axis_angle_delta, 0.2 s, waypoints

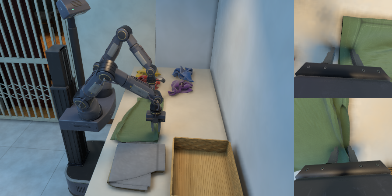R 503 -262 39, 0 0 -100, 100 0 0, 28. L 438 126 16, 0 -8 -100, 0 -100 8, 46. Base. Camera 595 -1430 973, -10 85 -52, 99 11 -1

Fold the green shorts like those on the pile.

right position: 0.1 -0.4 2.7; rotation: 0.03 1.00 -0.04 0.3
left position: 0.0 0.0 -0.3; rotation: 0.99 0.12 -0.12 0.4; gripper: 4.6
